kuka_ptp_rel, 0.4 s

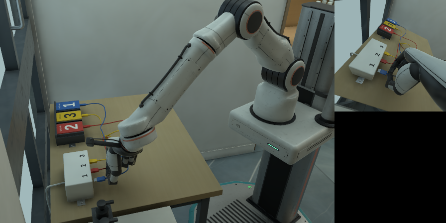R joints 0 45 86 -60 72 124, 691 -137 38, 22 -2 -97, -44 -90 -8, 0, tips 24 57 155, 26 74 157, 9 64 88, -15 61 79, -31 60 72. Torso joints 526. Base. Camera 1055 572 773, -55 -66 -52, -78 62 4

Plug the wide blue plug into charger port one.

PTP_REL {A1 0.16, A2 0.95, A3 -1.41, A4 0.03, A5 0.23, A6 0.16}
